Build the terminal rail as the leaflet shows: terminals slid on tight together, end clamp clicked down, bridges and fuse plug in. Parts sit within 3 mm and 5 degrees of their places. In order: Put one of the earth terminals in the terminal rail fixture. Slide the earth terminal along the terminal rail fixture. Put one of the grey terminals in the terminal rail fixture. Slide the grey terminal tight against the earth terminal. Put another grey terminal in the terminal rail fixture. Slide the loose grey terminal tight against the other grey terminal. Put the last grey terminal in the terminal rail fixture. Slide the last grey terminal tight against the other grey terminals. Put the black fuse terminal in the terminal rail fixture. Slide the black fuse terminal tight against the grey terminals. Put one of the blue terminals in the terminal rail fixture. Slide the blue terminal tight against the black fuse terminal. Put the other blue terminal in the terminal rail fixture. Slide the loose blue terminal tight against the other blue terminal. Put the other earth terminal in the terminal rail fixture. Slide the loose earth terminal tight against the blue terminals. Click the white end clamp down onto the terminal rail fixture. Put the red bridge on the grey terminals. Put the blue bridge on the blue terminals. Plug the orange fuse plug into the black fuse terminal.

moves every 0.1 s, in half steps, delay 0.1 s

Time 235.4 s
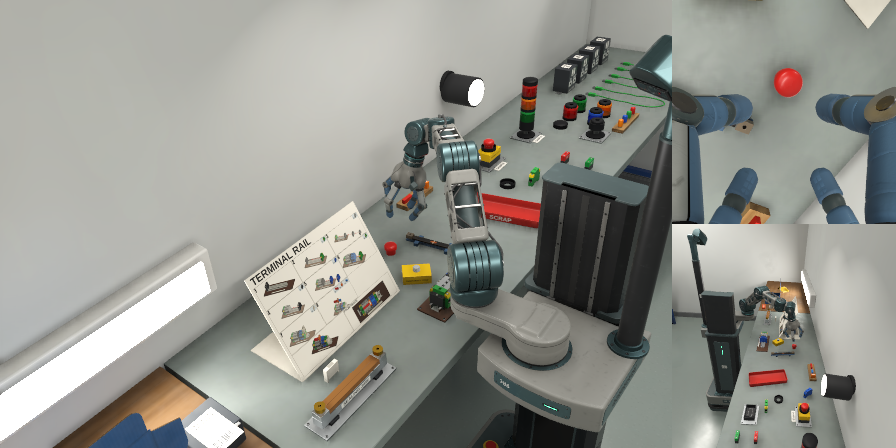C534 R520766662477597499433485572076t500453657i548500657m500547657r453500657e555696598

R473492546503504496500
R484496522502502499500
hold
hold
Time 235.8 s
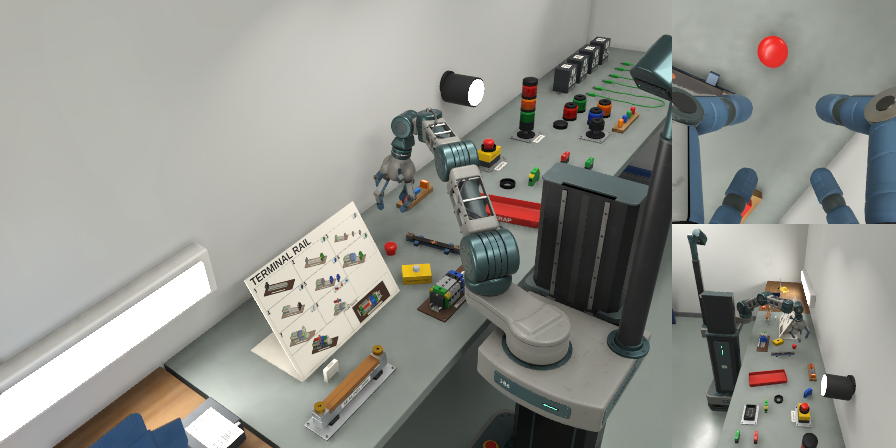C534 R517766668479598500434486574076t500453657i548500657m500547657r453500657e556700605

hold
B498500500
B492500500
B484500501
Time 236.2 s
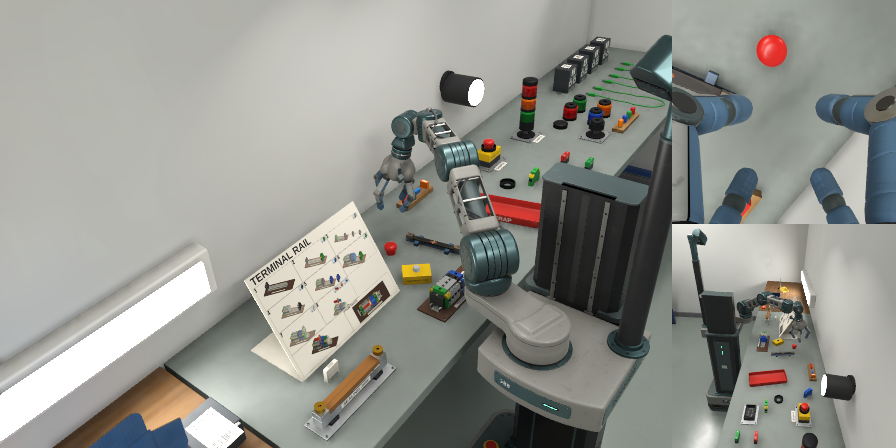C534 R517765669479598500434486574076t500453657i548500657m500547657r453500657e557700606

B475500501
R503500501 B467500502
B459500502
B453500502
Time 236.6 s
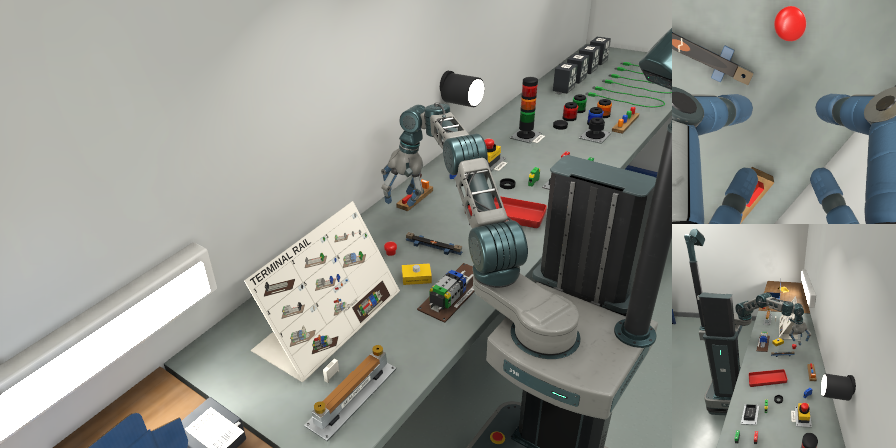C534 R528765682479598500434485573076t500453657i548500657m500547657r453500657e566700617

B447500502
B442500503
B438500503
B435500503
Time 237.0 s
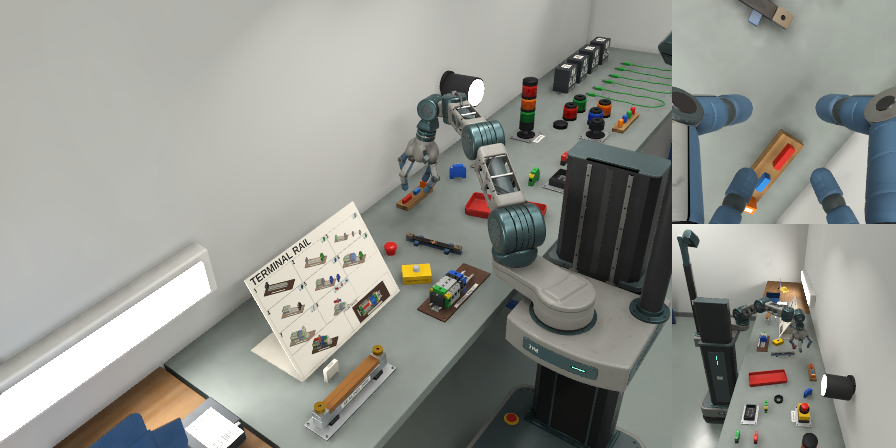C534 R542765699479598500433486573076t500453657i548500657m500547657r453500657e582700636

B433500503
B432500503
B432500503
B434500503
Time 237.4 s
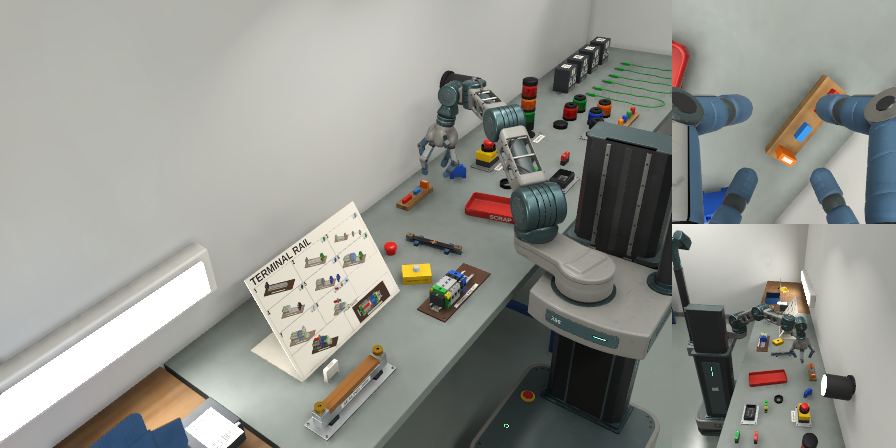C534 R560766721479598500433486573076t500453657i548500657m500547657r453500657e601700659

B436500503
B440500503
B444500503
B450500502
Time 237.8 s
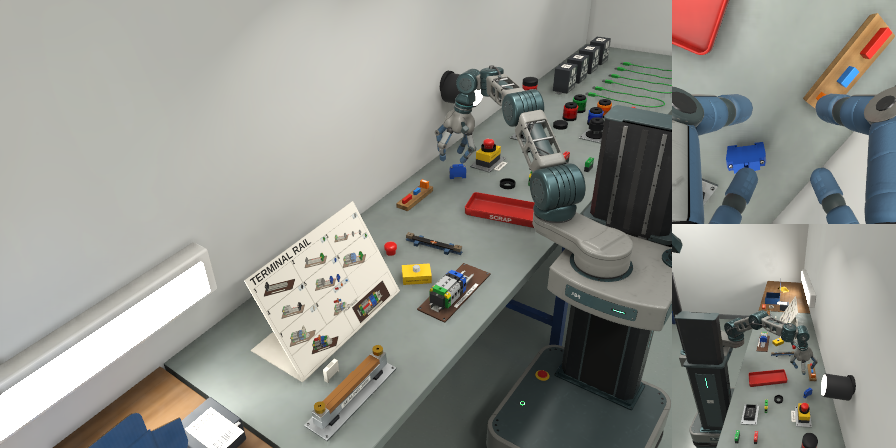C534 R577766742479598500432486572076t500453657i548500657m500547657r453500657e618700680

B456500502
B463500501
B471500501
B479500501
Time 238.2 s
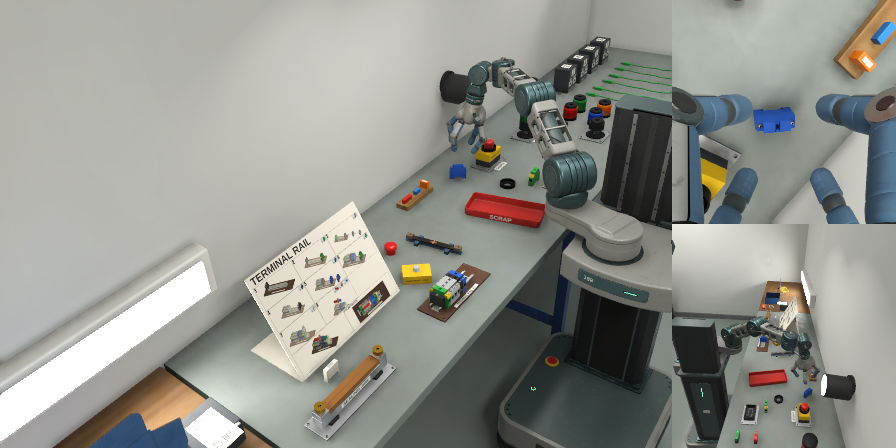C534 R587766755479598500432486572076t500453657i548500657m500547657r453500657e628700693

B487500500
hold
hold
R499502498501500502500i499500500m500499500r501500500 B500500500
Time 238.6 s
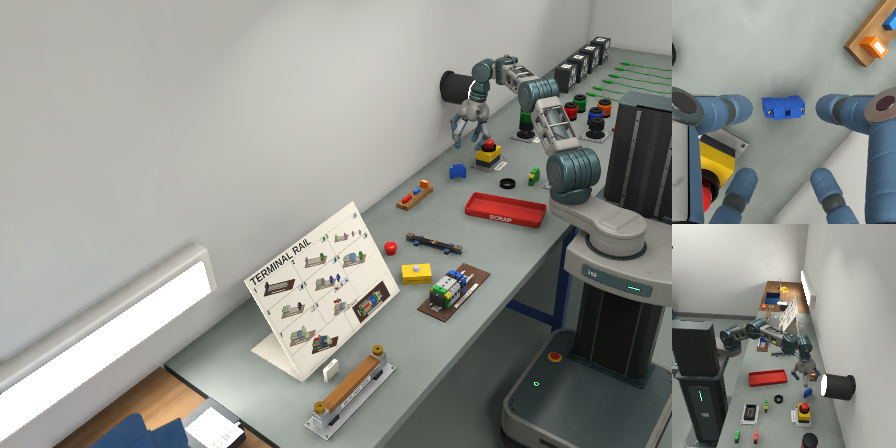C534 R588766757479598500432486571076t500453657i548500657m500547657r453500657e630700695

R503524505500500509500t500511500i488500500m500488500r512500500
R507546512500500516500
R505556513501500520500t500511500i489500500m500489500r510500500
R502556512502502521500t500505499i491500498m500492498r508500498
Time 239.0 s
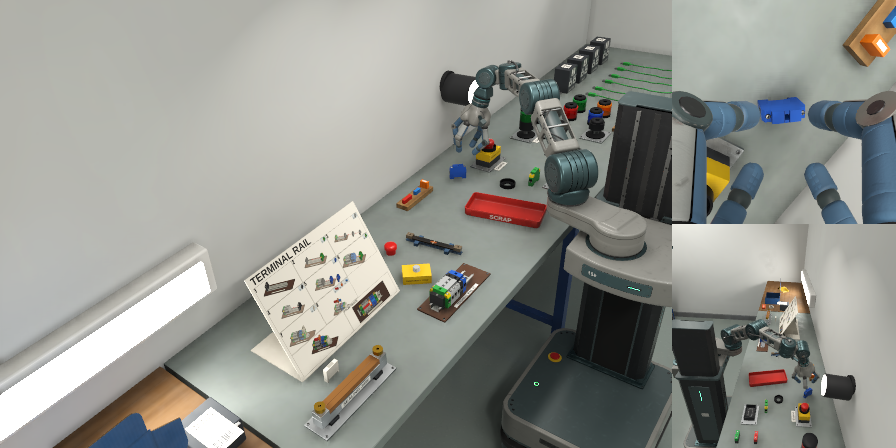C534 R589774759469595500433479571055t500463657i537500657m500537657r463500657e632702695

R493560508501502515500t500502500i497500500m500498500r502500500
R484564504t500507497i488500496m500488496r512500496
R478562501501500502500t500499501i501500501m500501501r499500501
R478554501t500507498i489500497m500489497r510500497
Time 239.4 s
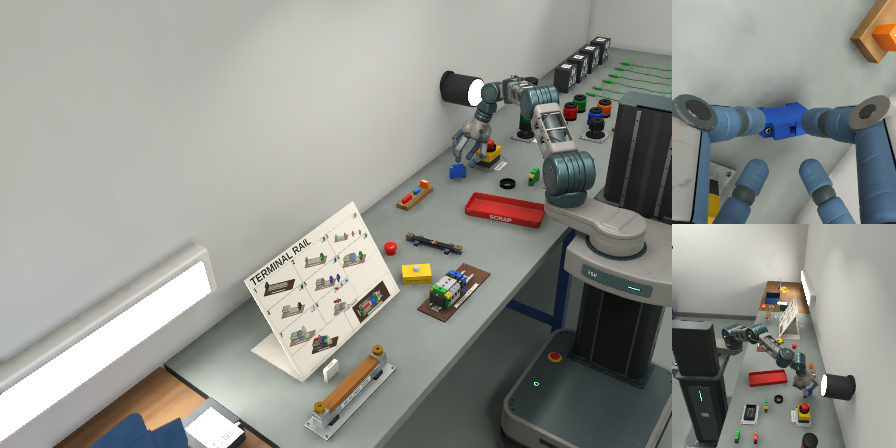C534 R586787760463593500435474572042t500469656i529500655m500529655r471500655e631708697

R483546502t500497502i506500502m500506502r495500502
R484538500r495500502
R488520499m500507502
hold
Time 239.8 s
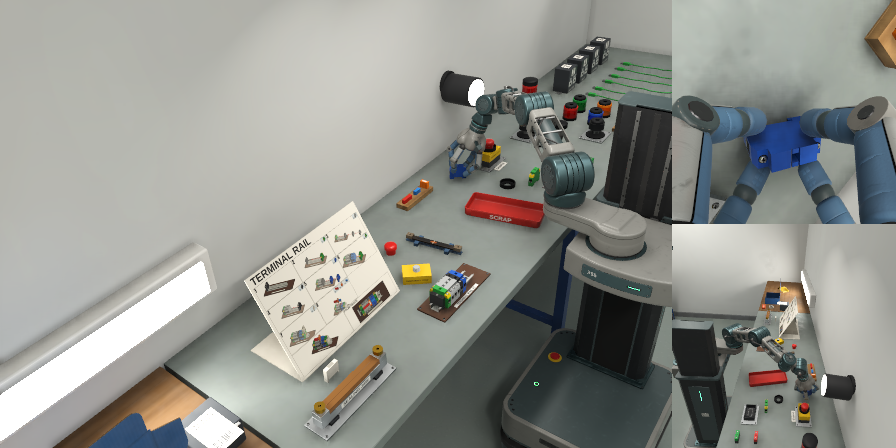C534 R582795760463593500435474572049t500466657i534500657m500534657r466500657e628712697

hold
hold
R500500500t500506500i495500500m500495500r506500500
Rt500512500i489500500m500489500r513500500
Rt500512500i488500500m500488500
